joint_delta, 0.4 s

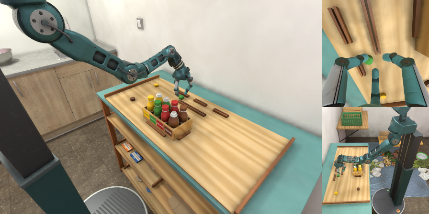R joints 11 41 61 -29 -75 -132, 619 -159 75, -1 0 -100, -52 85 1, 41, tips 0 -29 153, 25 15 153, -25 14 152. Torso joints 784. Base. Camera -151 -586 577, 66 49 -57, 58 -82 -4

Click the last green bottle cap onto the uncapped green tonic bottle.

R479587262455614620501i500500500m501500500 B500500500
